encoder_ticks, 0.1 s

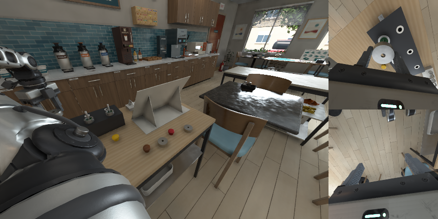R joints -6 137 42 99 -36 105 -142, 311 -256 445, 0 0 -100, 0 100 0, 110. L joints 43 139 -86 78 131 -72 -113, 6 693 207, 0 -1 -100, 73 68 0, 55. Torso joints 385. Base. Head 48 32. Camera 100 67 479, 57 63 -54, 74 -67 0
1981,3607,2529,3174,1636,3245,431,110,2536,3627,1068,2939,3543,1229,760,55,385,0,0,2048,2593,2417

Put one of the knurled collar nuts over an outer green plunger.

1981,3607,2529,3174,1636,3245,431,110,2544,3619,1055,2939,3536,1243,761,45,385,0,0,2048,2591,2417
